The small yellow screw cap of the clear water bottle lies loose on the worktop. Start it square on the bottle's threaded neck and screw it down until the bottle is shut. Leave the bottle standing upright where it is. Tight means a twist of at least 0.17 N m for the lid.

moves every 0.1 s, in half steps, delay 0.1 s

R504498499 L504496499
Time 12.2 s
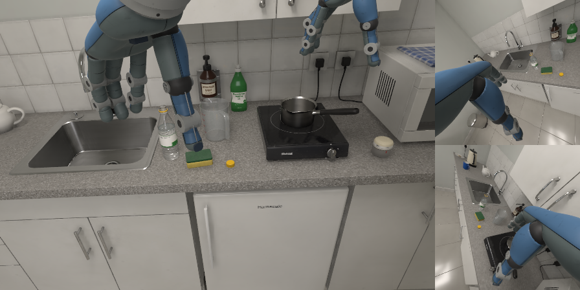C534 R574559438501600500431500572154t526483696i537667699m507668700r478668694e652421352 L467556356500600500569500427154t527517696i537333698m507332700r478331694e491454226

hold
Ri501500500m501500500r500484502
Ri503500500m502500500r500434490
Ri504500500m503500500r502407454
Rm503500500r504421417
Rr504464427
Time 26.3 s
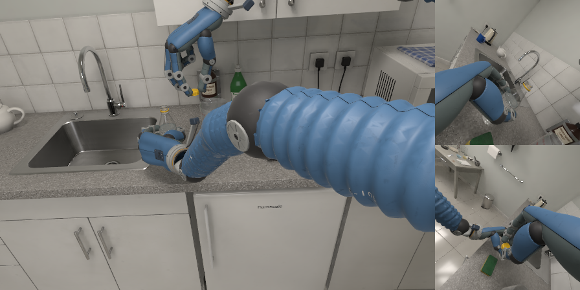C534 R474582456498600499403498477020t526549698i542592700m511596700r481569590e605513423 L444631474508526596600500492057t527470698i537387700m507386699r478391694e512547333

L504492495
L504476495t500484498i499510498m500504499r500503499
L502458496t500480497i499512498m500506499
R507496493 L502440496t501479497
L505432494i500513498
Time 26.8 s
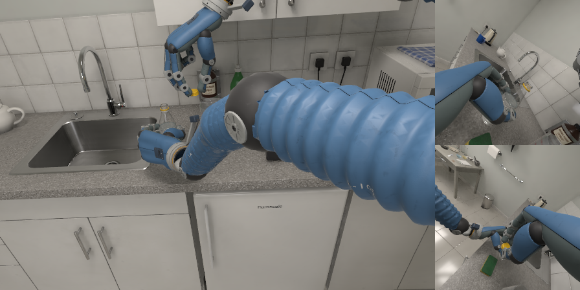C534 R474582456498600499403498477020t526549698i542592700m511596700r481569590e605513424 L444626474507526596600500493056t526470698i536388700m507387700r478391694e512541334

L523438484i500513497m500506498
L541450471
L563468461
L573484454
L578492455e515472507
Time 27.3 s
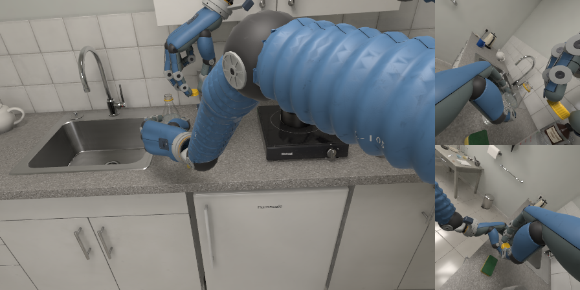C534 R474582455498600499403498477020t526549698i542592700m511596700r481569590e605513423 L453618467506527596600500494056t526470698i537389700m507387699r478391693e513522335

R508496494 L576494451e500482500
L574494453e486486490
L574494453t503478496
L566494458
L555492466
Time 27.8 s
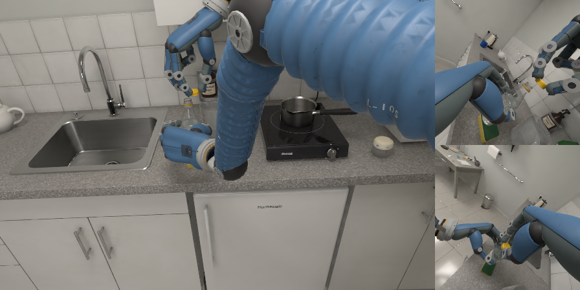C534 R474582456498600499403498477020t526549698i542592700m511596700r481569590e605512423 L470618455506527596600501494056t526470698i537389700m507387699r478391693e515513335

R507496493 L532494480
hold
hold
hold
hold
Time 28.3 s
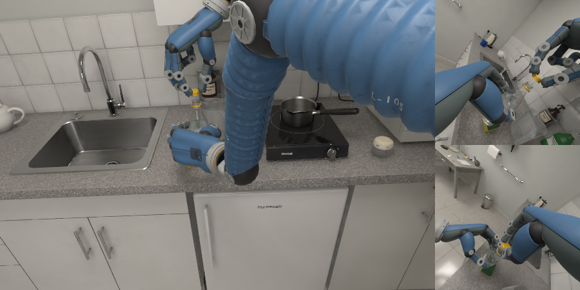C534 R474582456498600499403498477020t526549698i542592700m511596700r481569590e605512423 L474618453507526596600500492056t526470698i537388700m507387699r478391693e515512334

hold
hold
hold
hold
hold
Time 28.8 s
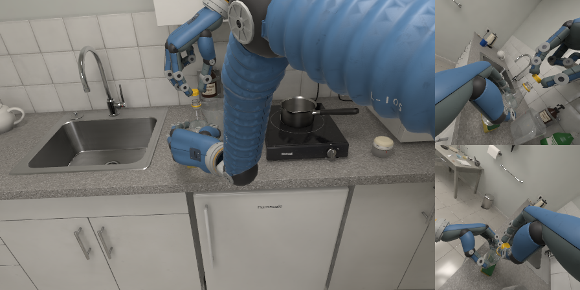C534 R475582456498600499403498477020t526549698i542592700m511596700r481569590e605512424 L474618453508526596600500492056t526470698i537388700m507387699r478391693e515512334

L502494496
R507500493
R509508491
R509516491
R510520493
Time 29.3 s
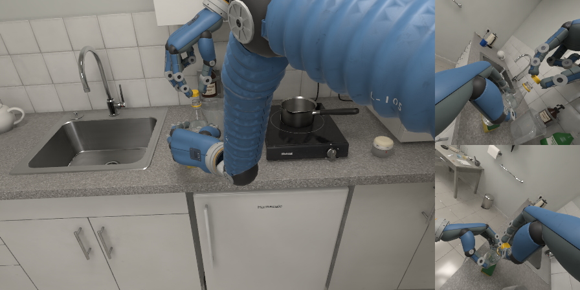C534 R475584455498600499403498477020t526549698i542592700m511596700r481569590e606513424 L474618453508526596600500492056t526470698i537388700m507387699r478391693e515512334

R510516493
hold
R505498494500500500500
hold
hold
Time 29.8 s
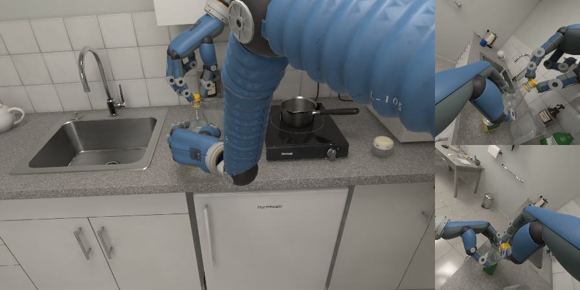C534 R475586455498600499403498477020t526549698i542592700m511596700r481569590e606514425 L474618453508526596600500492056t526470698i537388700m507387699r478391693e515512334

hold
hold
hold
hold
R505496494
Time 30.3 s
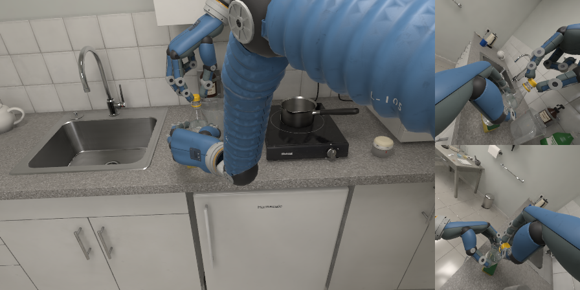C534 R475587455498600499403498477020t526549698i542592700m511596700r481569590e606514425 L474618453508526596600500492056t526470698i537388700m507387699r478391693e515512334

hold
hold
hold
R507498495
R508502494
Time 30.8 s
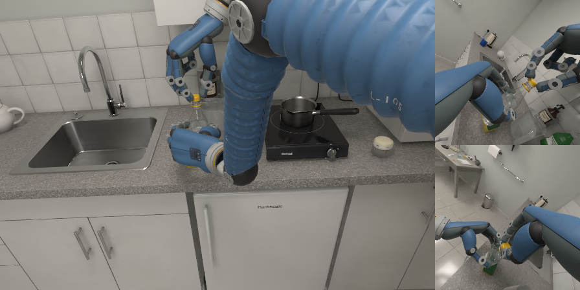C534 R475587455498600499403498477020t526549698i542592700m511596700r481569590e606514425 L474618453508526596600500492056t526470698i537388700m507387699r478391693e515512334

R508504494
R505506494
R505506494
R505506494
R505504494
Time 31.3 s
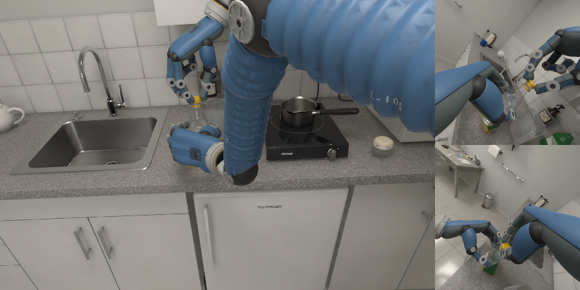C534 R475589455498600499403498477020t526549698i542592700m511596700r481569590e607515425 L474618453508526596600500492056t526470698i537388700m507387699r478391693e515512334

hold
hold
hold
R504498495502518499500t501513497m499492497e493514493
R502498496502536499500t501514497
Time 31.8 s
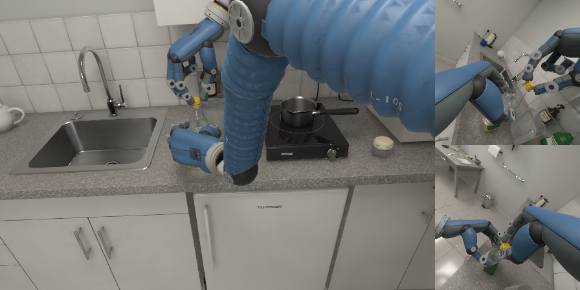C534 R475589455499600499402499480020t526549698i542592700m511596700r481569590e607515426 L474618453508526596600500492056t526470698i537388700m507387699r478391693e515512334

R502498496501552502500
R501496494501558502500
R503496493501562502500
R500498493503562500500
R500498493503560500500
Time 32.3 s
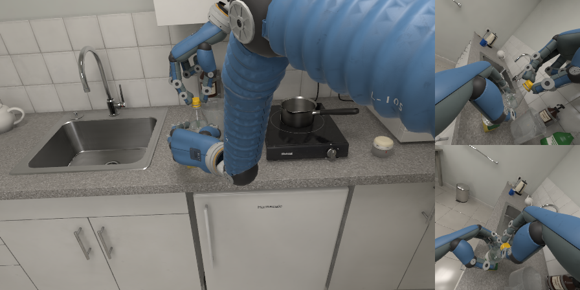C534 R475590455498600499403499526020t526549698i542592700m510596700r481569590e613497425 L474618453508526596600500492056t526470698i536388700m507387699r478391693e515512334

R500498493503560500500
R501498494502562499500e438462426
R499500496503564498500
R499500496503568498500
R499498496505570497500
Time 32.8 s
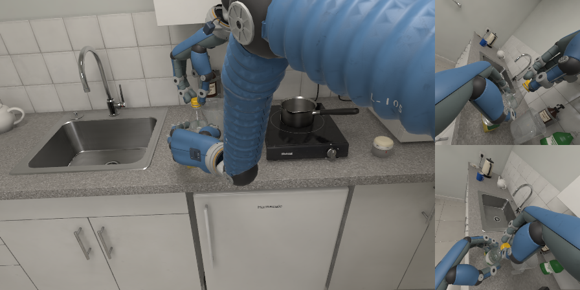C534 R475590456498600499428499569020t526549698i542592700m510596700r481569590e603482408 L474618453508526596600500492056t526470698i536388700m507387699r478391693e515512334

R501498494505572497500
R500498493505572497500e414560426
R501500494503572498500
R502500496503568498500
R505502497502564496500
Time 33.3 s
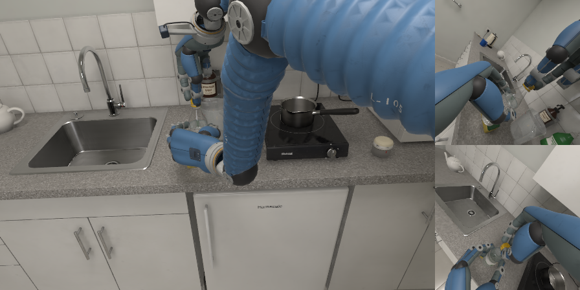C534 R474590456498600501478499597019t526549698i542592700m510596700r481569590e588487392 L474618453508526596600500492056t526470698i536388700m507387699r478391693e515512334

R505500494502554496500
R507500493502544496500
R511500492503534498500
R515502490503520498500
R515502490502508499500 L504494499
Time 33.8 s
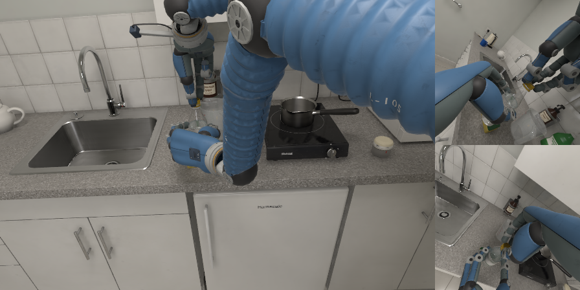C534 R474590456500600502512498599019t526549698i542592700m510596700r481569590e577506384 L474618453508526596600500492056t526470698i536388700m507387699r478391693e515512334

hold
hold
Rt500511497m500494497
R511500495500496500500t500504499i500498499m500498499
Rt500499500i500501500m500501500
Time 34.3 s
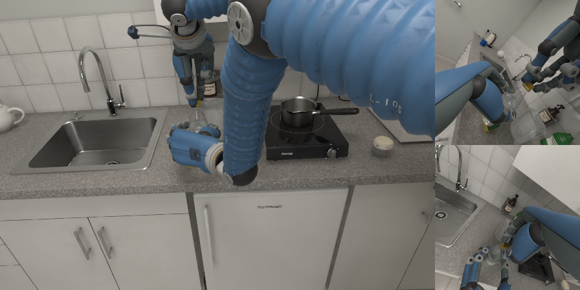C534 R474590456501600502511498599021t526548698i542592700m510597700r481569590e577506383 L474618453508526596600500492056t526470698i536388700m507387699r478391693e515512334

R511500495500492500500t500498500i500502500m500502500
R509500496500482500500t500497500i500503500m500503500 L503494498
R509498496500470500500t500496500i500504500m500504500
R508496497498464501500t500494500i500512500m500508500r500497506
R506494498498452501500t500498500m500506500r500496510
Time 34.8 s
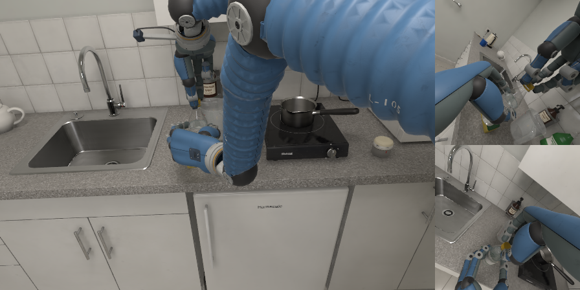C534 R475590456501600503492498600035t526542699i542602700m510604700r481567593e581495386 L474618453508526596600500492056t526470698i536388700m507387699r478391693e515512334

R506496498498436501500t500501500i500507500m501503500r500496511e551454559
R508496497498422501500i500501500r500499509
R508496497498414504500r500500506
R506496498497410502500r500500504
R505496497497416502500e573536615
